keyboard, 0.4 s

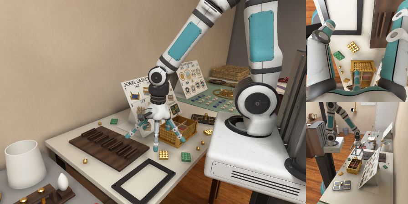R 31 402 684, 0 100 1, 3 -1 100, 158, tips 0 -87 147, 111 -36 131, 51 71 147, -51 71 147, -106 -34 135. Base. Camera 518, 2 35 94, 100 -5 0

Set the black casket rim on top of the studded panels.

> a19 f11 s70 q38
